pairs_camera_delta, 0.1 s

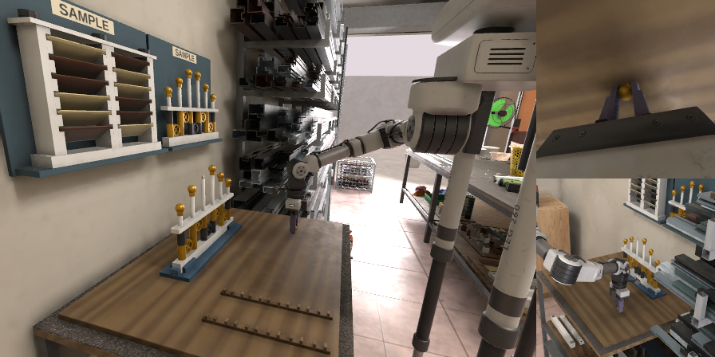R 94 183 994, -4 97 24, 31 -21 93, 21. Base. Camera 447, 4 -97 -24

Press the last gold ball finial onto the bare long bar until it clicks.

position x=-14 y=-24 z=-13 rotation rx=-0.1 ry=+2.5 rz=+0.6 grip=-21 | base forward=+0 left=+0 turn_left=+0.0
